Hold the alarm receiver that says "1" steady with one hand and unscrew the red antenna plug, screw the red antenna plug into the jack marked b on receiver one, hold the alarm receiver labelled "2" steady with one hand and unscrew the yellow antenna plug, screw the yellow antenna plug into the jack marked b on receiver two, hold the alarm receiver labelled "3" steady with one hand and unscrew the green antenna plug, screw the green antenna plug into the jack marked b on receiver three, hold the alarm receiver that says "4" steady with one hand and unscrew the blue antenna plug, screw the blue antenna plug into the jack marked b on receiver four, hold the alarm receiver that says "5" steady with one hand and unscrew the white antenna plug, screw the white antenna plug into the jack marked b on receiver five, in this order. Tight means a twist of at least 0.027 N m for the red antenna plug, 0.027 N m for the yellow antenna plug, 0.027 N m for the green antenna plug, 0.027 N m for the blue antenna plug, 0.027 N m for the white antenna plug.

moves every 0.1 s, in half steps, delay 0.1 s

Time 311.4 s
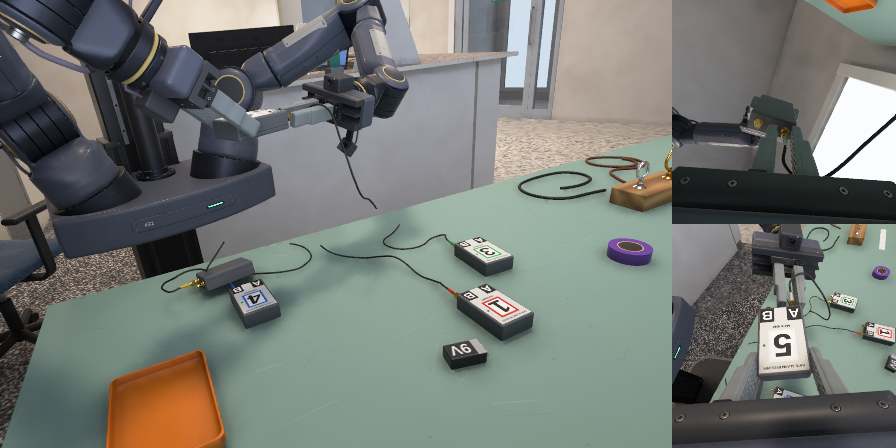C523 R467522386550566556575500434055e374457392 L481522396434500425575509434014e516488511

L498500502
L496498500498500498500
hold
hold
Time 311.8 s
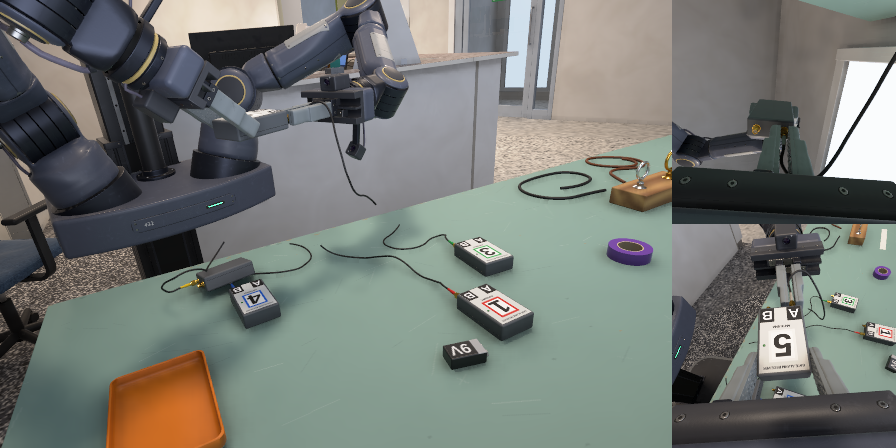C523 R467522386549566556575500434055e374457392 L481522396434500425575500434007e517489512

L496498502
hold
hold
hold
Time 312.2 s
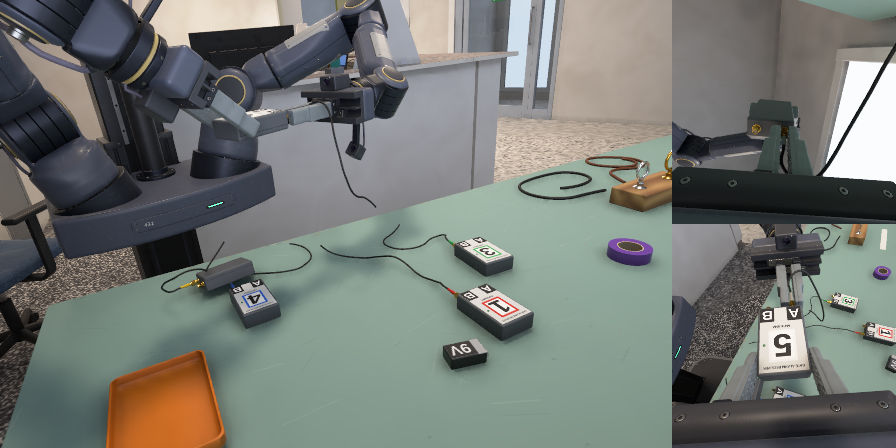C523 R467522386549566556575500434055e374457392 L481522396434500425575500434007e517489512

L496498502534500536500
L496498502566500574500
L496498500580500592500
L496500500580500592500
